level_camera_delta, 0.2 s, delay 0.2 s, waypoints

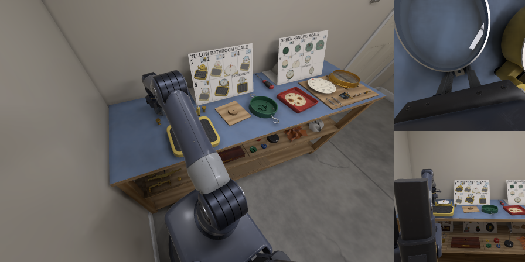R -223 662 654, 2 100 -1, 91 -2 -41, 34. Base. Camera 675, 0 79 61, 100 0 0

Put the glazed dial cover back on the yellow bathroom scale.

R500500500500501500477 B500500500
